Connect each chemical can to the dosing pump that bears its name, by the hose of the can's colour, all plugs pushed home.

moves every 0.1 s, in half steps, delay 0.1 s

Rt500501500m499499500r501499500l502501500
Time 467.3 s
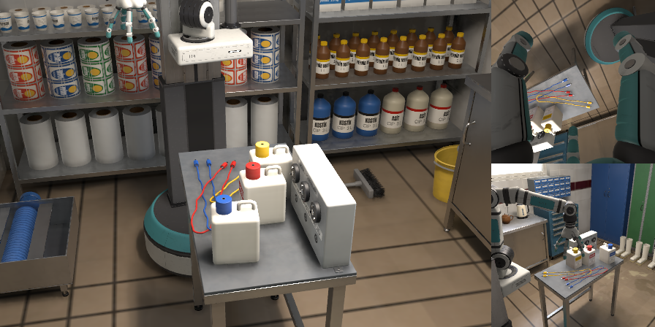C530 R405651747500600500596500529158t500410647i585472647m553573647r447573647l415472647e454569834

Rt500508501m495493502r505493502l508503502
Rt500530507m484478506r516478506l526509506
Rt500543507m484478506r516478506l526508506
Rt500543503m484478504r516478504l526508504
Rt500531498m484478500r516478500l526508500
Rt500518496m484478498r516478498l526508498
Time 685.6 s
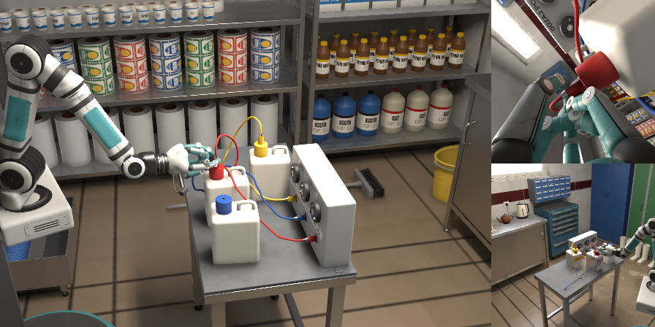C530 R477716628592511537463501593009t500480649i485504616m504507648r491503643l521508590e359626609

Rt500488499m507509501r492508500
Rt500505496m507509500r494511500
Rt500509495m506507499r497511503
Rt500512494m504504498r500509503
Rr501505503
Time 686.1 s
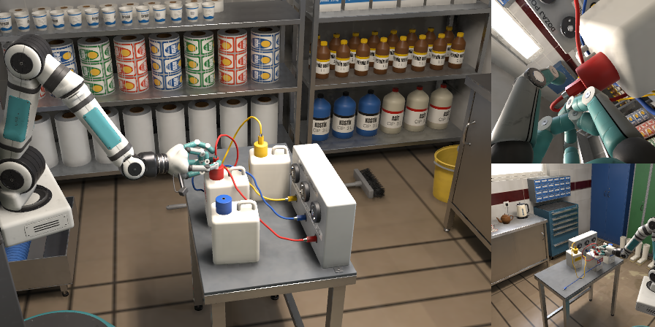C530 R477716628592511536463501593035t500474645i485504616m514520648r482519644l521508590e359626608

Rt500502499
Rt500495504r501500501
Rt500493506
Rt500495504
Rt500499501
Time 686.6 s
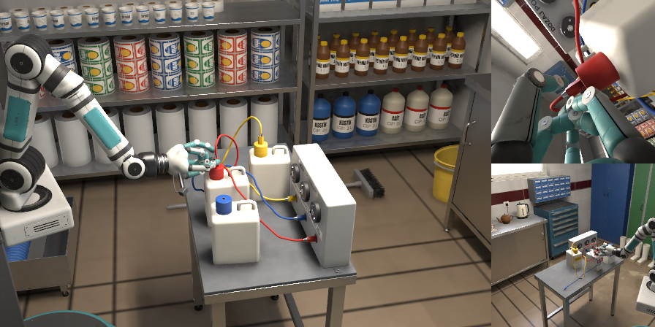C530 R477716628592511536463501593037t500474646i485504616m515521647r484521646l521508590e359626608

R496498498497500500500
R482492495487496498500t500501499
R466488490476490495500
R458496493458480490500
R458510499442470485500
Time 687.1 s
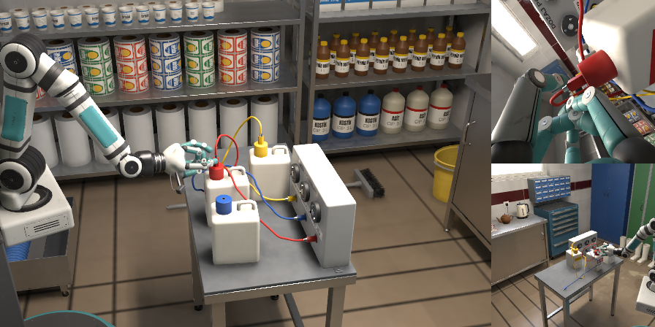C530 R472714627591514540459514590037t500474647i485504616m515521647r484521646l521508590e353625608

R462520506435464484500
R466526513434462482500
R468528519437460482500
R468528524440458483500
R471524530441454481500
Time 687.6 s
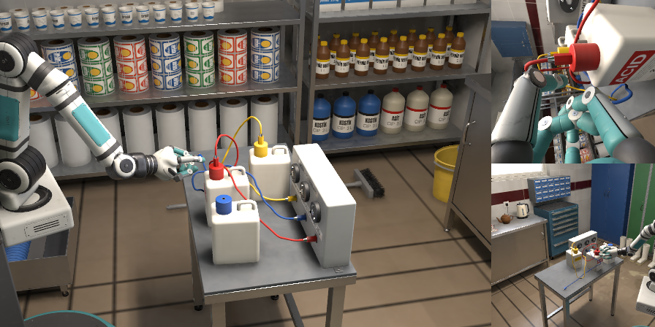C530 R463720630579527555442562553037t500474646i485504616m515521647r484521646l521508590e350624607

R473522539444452481500
R476518547448450480500
R478514556450448479500
R482510563451446480500
R485506569453444479500
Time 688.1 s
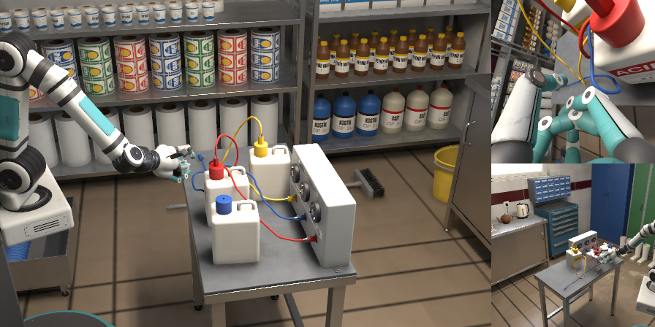C530 R455727644556548568450585481037t500474646i485504616m515521647r484521646l521508590e349624609

R491504575455444476500
R495504579458442476500
R497506582460440475500
R502508584460440475500
R506512582461440473500
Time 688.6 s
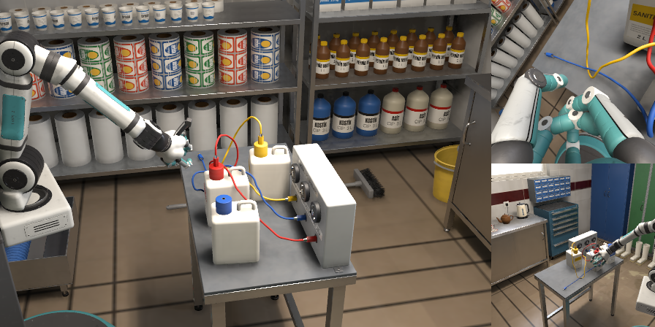C530 R452729663534565568489575435037t500474647i485504616m515521647r484521646l521508590e352625612

R509516582464438473500
R512522580465436475500
R513526581465434475500
R514530580467432476500
R516532581470432476500
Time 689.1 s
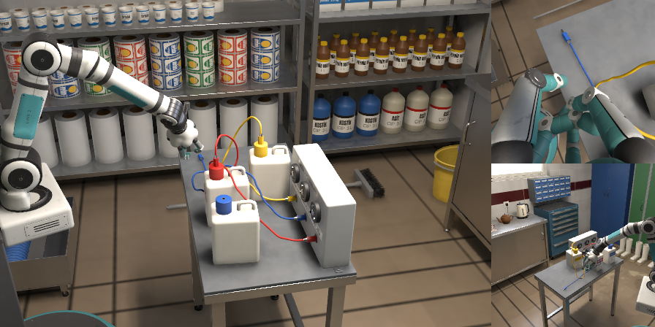C530 R454735685514581556548544424037t500474647i485504616m515521647r484521646l521508590e365629621

R517534580472432479500
R514534580472430482500
R513534578472430482500
R512534577472430482500
R510534572472432485500
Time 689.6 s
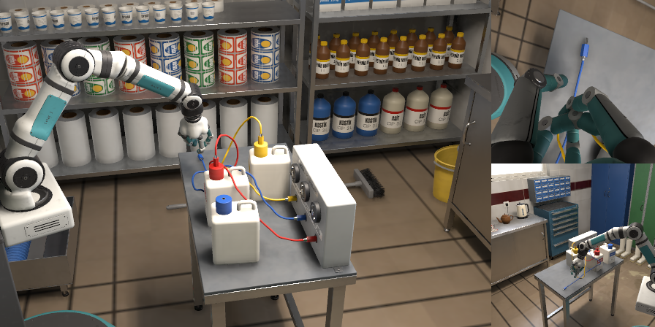C530 R458745707500593536593514465037t500474647i485504616m515521647r484521646l521508590e381641637

R509536568471434486500
R505538558473440489500
R503540547478450491500
R502538531485466492500
R499534517490480495500
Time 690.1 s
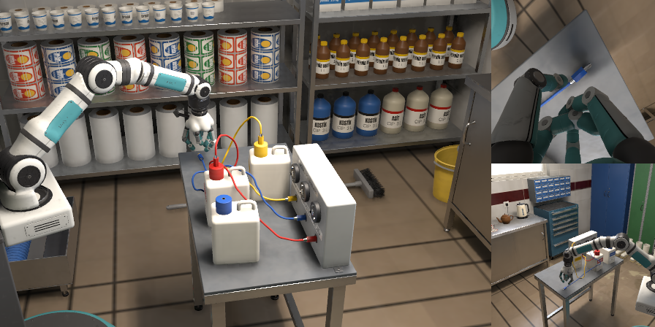C530 R461757725498600508597501524037t500474647i485504616m515521647r484521646l521508590e390661658

R500518506496490498500
R500504500
hold
hold
hold
hold
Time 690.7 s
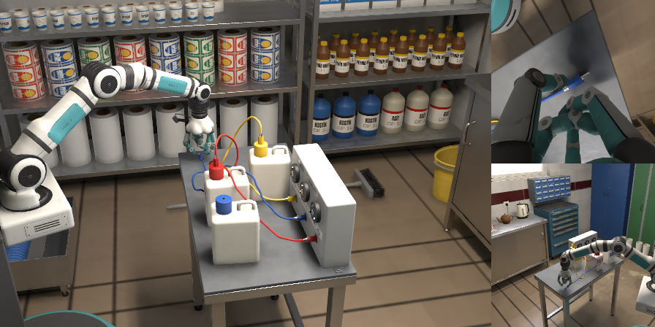C530 R461761727498600504595500530037t500474647i485504616m515521647r484521646l521508590e391663659

R499496496
hold
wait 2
R499512499499500501500
R499524499
R500530500500502503500
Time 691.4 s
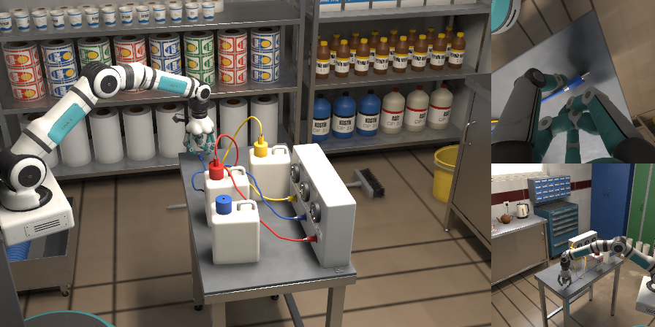C530 R460763726498600504595501530037t500474647i485504616m515521647r484521646l521508590e391664660

R499526499
R497520497500500500500
R499510499
hold
Rr501501501
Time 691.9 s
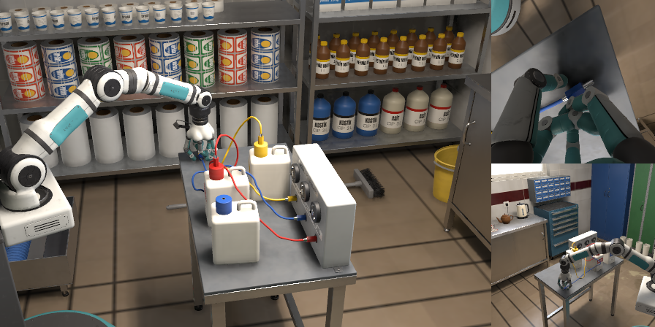C530 R461768727497600504596502529036t500474647i485504616m515521647r484520646l521508590e392666661

Rr502502502
Rr502503502
Rt500510500m494492500
R497504497t500512500m493491500r508492500
Rm493491500r508492500
Rm493490498
Rt500504499m493490498r504496500
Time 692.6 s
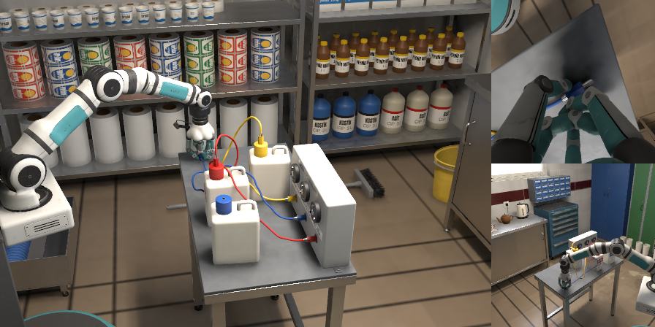C530 R461768727498600504596501529018t500483648i485504616m510514648r490514647l521508590e392666661

Rt500507498m494490499
Rt500512495m494489497r504497499
Rt500518490m493487495r504496499
Rt500519488m494487494r504495499
Rt500517489r504494499
